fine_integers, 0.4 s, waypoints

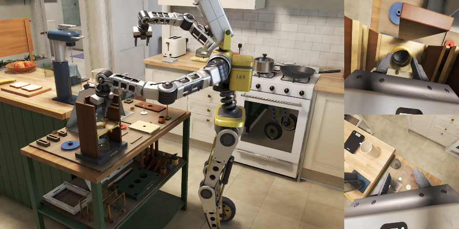R 558 -206 451, 25 -51 -82, -90 -44 0, 60. L 583 418 210, 24 -9 -97, -31 -95 1, 53. Base. Camera -42 1710 804, 19 -90 -38, -98 -21 1
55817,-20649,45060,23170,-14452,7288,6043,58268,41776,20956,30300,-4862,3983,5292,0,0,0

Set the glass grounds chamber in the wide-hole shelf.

55805,-20658,45066,23168,-14451,7286,6043,58277,41789,19924,30301,-4861,3992,4279,-1,-3,2
